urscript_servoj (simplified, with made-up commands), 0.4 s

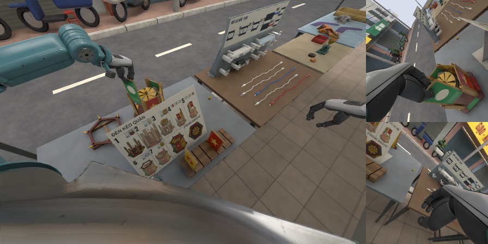R joints 78 71 -82 81 107 -48 -37, 520 -430 238, 3 -1 -100, 81 59 2, 21, tips 15 29 124, 24 65 125, 6 65 125. L joints 76 76 -72 113 61 -62 25, 490 379 297, 6 19 -98, -97 25 -1, 0, tips 15 -39 125, 24 -54 126, 6 -54 125. Torso joints 403. Base. Head 15 56. Camera 108 18 647, 54 15 -83, 26 -97 0
right: servoj([1.3534, 1.2474, -1.4379, 1.4068, 1.8677, -0.8360, -0.6398])
right: rq_move(198)
right: set_thumb([0.015, 0.029, 0.124])
right: set_index([0.024, 0.065, 0.125])
right: set_middle([0.006, 0.065, 0.125])
left: servoj([1.3293, 1.3214, -1.2640, 1.9795, 1.0588, -1.0839, 0.4326])
left: rq_move(254)
left: set_thumb([0.015, -0.039, 0.125])
left: set_index([0.024, -0.054, 0.126])
left: set_middle([0.006, -0.054, 0.125])
set_torso([0.403])
set_base([0.000, 0.000, 0.0000])
set_head([0.2632, 0.9779])

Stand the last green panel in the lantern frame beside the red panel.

right: servoj([1.3553, 1.2486, -1.4375, 1.4089, 1.8665, -0.8376, -0.6377])
right: rq_move(196)
left: servoj([1.2773, 1.3095, -1.4051, 1.9489, 0.9235, -0.9282, 0.5219])
left: rq_move(255)
left: set_thumb([0.015, -0.045, 0.123])
left: set_index([0.023, -0.051, 0.124])
left: set_middle([0.007, -0.051, 0.124])
set_base([0.000, 0.000, 0.0001])
set_head([0.2612, 0.9779])
